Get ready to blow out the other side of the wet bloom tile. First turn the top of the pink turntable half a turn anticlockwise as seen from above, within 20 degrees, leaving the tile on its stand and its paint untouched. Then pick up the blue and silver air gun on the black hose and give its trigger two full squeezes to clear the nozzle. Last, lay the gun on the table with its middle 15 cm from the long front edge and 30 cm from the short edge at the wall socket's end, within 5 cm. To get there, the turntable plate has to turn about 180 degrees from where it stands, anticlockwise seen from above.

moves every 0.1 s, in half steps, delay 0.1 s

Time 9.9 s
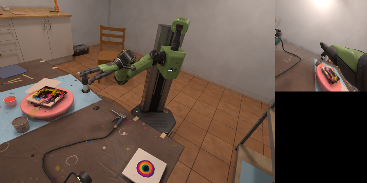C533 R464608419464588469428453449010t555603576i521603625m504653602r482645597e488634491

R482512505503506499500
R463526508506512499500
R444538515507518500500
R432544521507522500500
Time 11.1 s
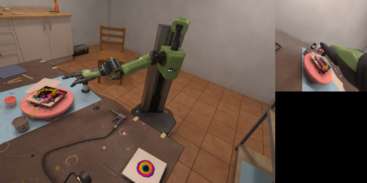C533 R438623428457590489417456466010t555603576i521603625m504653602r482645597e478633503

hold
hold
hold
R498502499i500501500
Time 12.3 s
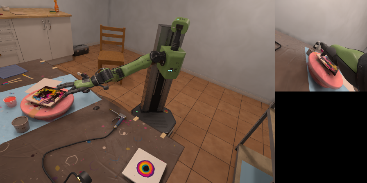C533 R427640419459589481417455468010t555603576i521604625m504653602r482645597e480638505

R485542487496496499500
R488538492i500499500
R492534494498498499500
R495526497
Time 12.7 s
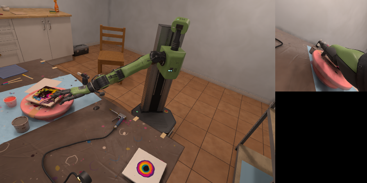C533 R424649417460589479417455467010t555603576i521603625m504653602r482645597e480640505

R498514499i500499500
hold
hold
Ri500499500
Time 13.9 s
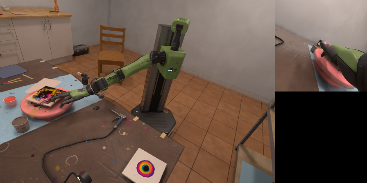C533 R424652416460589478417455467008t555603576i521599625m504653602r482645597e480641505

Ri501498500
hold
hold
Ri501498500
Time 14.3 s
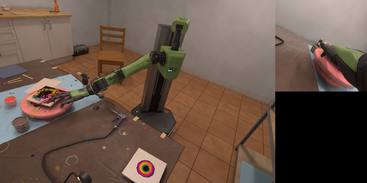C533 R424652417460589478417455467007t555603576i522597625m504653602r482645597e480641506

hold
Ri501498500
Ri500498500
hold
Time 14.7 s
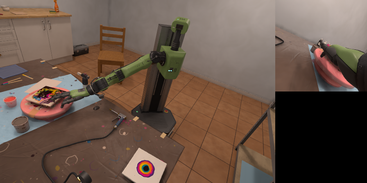C533 R424652417460589478417455467006t555603576i523595625m504653602r482645597e480641506

Ri500498500
hold
Ri500498500
Ri500498500
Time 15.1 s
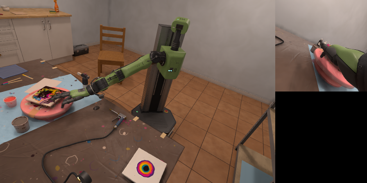C533 R424652417460589478417455467005t555603576i523593625m504653602r482645597e480641506

hold
Ri500498500
R500500500
Ri500498500
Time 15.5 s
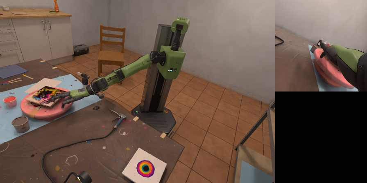C533 R424652417460589478417455467003t555603576i523591625m504653602r482645597e480641506

Ri500498500
hold
hold
Ri500499500
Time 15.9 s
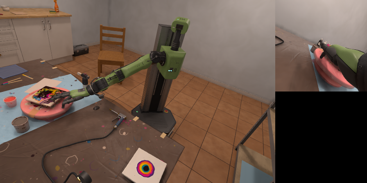C533 R424652417460589478417455467002t555603576i523589625m504653602r482645597e480641506

hold
hold
hold
hold
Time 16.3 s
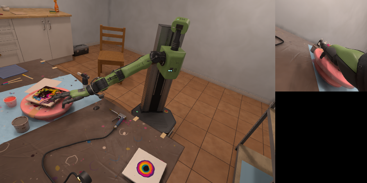C533 R424652417460589478417455467002t555603576i523588625m504653602r482645597e480641506

hold
hold
hold
hold
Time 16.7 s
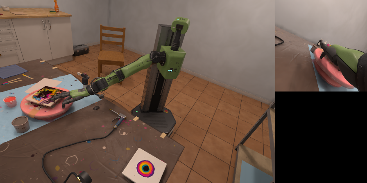C533 R424652417460589478417455467002t555603576i523588625m504653602r482645597e480641506

hold
hold
hold
hold
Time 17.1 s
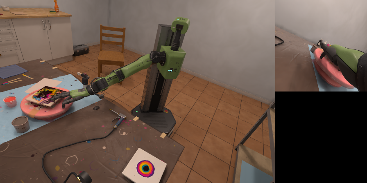C533 R424652417460589478417455467002t555603576i523588625m504653602r482645597e480641506

hold
hold
hold
hold
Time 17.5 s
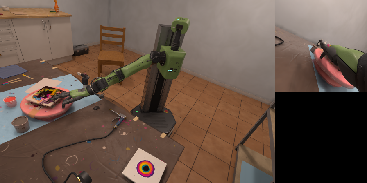C533 R424652417460589478417455467002t555603576i523588625m504653602r482645597e480641506

hold
hold
hold
hold
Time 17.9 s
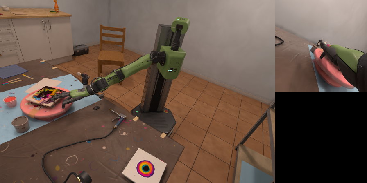C533 R424652417460589478417455467002t555603576i523588625m504653602r482645597e480641506

hold
hold
hold
hold
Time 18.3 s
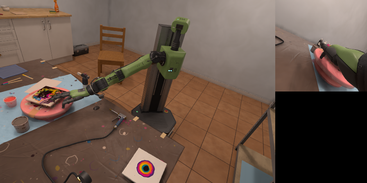C533 R424652417460589478417455467002t555603576i523588625m504653602r482645597e480641506

hold
hold
hold
hold
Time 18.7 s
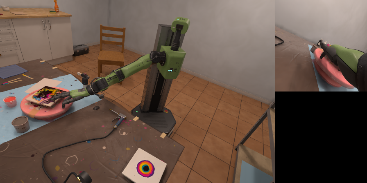C533 R424652417460589478417455467002t555603576i523588625m504653602r482645597e480641506

hold
hold
R505502506500504500500
R510504517500506500500
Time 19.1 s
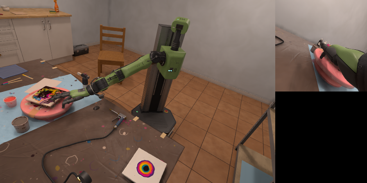C533 R424652417460589478417455467002t555603576i523588625m504653602r482645597e480641506

R515502527500510500500
R519500535500514500500
R518500544500520500500
R515500552500524500500
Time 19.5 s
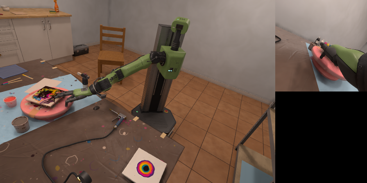C533 R427652423458589482415454475002t555603576i523588625m504653602r482645597e477641511

R510500556500528500500
R502498557501530498500
R491500555501530498500
R484500555500532500500
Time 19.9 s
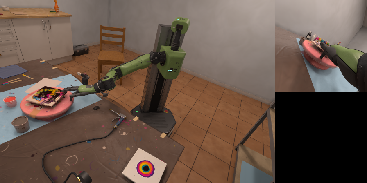C533 R428652436455589491411455494002t555603576i523588625m504653602r482645597e474639515

R475500553500530500500
R466498549503528499500
R460500543503526499500
R457500538500524500500
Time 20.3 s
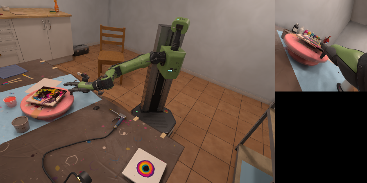C533 R422652447454589501412455514002t555603576i523588625m504653602r482645597e473636516

R452498535500520500500
R451498529500514500500
R454500521500508500500
R459500518500506500500
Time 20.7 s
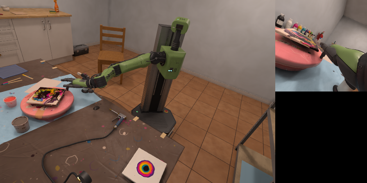C533 R412652454455589507414455525002t555603576i523588625m504653602r482645597e472633516

R468500512
R478498507
R491498503
hold
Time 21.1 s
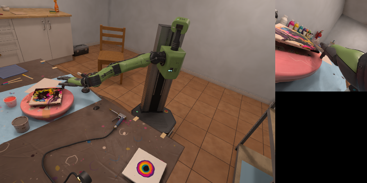C533 R405652457456589508415455527002t555603576i523588625m504653602r482645597e472632516

hold
hold
hold
hold
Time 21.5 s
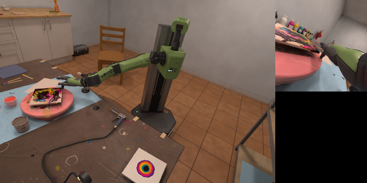C533 R405652456455589508415455527002t555603576i523588625m504653602r482645597e472632516

hold
hold
Ri499498500
Ri500499500
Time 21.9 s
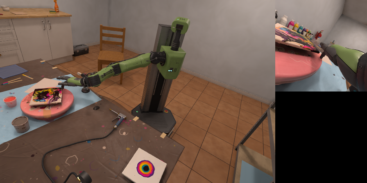C533 R405652456455589508415455527002t555603576i523588625m504653602r482645597e472632516

hold
Ri500499500
hold
hold
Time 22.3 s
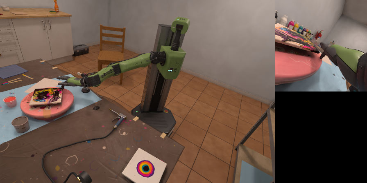C533 R405652456455589508415455527001t555603576i522587625m504653602r482645597e472632516

hold
hold
hold
hold
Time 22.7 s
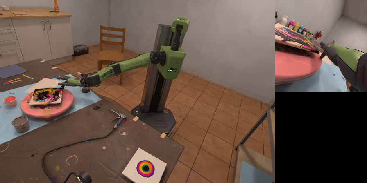C533 R405652456455589508415455527001t555603576i522586625m504653602r482645597e472632516

hold
hold
hold
hold
